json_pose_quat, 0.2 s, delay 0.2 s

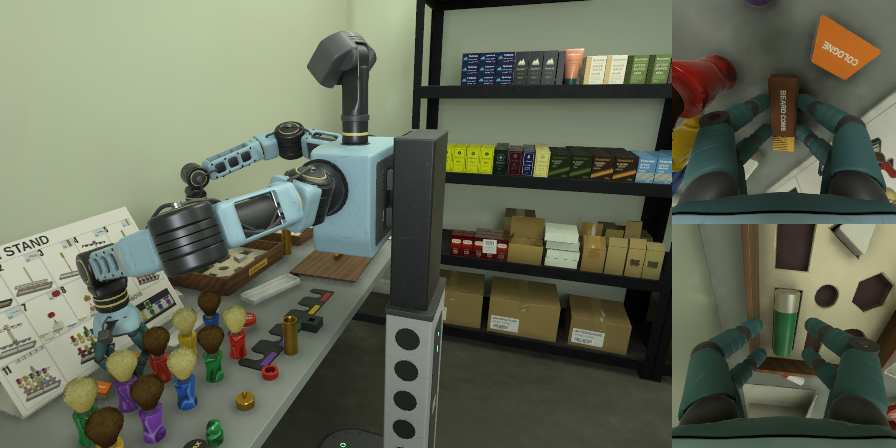R 552 -18 91, 6 0 -100, -100 -8 -6, 41, tips 19 -28 131, 19 28 131, -19 28 131, -19 -28 131. L 390 423 18, -7 -5 -100, 83 55 -8, 23, tips 19 19 131, 19 -20 131, -19 -20 131, -19 19 131. Base. Camera -285 983 553, 35 -89 -30, -93 -36 -1
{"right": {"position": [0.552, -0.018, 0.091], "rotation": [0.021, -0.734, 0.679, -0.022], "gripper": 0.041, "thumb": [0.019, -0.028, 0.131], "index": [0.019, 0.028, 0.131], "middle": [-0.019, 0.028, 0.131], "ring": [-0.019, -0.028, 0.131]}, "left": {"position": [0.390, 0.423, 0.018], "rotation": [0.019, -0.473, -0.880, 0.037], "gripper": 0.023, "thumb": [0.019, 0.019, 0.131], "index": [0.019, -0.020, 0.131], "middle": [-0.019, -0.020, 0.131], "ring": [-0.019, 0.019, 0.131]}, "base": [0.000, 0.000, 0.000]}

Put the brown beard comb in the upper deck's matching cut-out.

{"right": {"position": [0.553, -0.047, 0.093], "rotation": [0.001, -0.839, 0.544, 0.000], "gripper": 0.047, "thumb": [0.019, -0.032, 0.131], "index": [0.019, 0.032, 0.131], "middle": [-0.019, 0.031, 0.131], "ring": [-0.019, -0.031, 0.131]}, "left": {"position": [0.396, 0.412, 0.035], "gripper": 0.008, "thumb": [0.019, 0.008, 0.127], "index": [0.019, -0.003, 0.125], "middle": [-0.019, -0.003, 0.125], "ring": [-0.019, 0.003, 0.125]}}
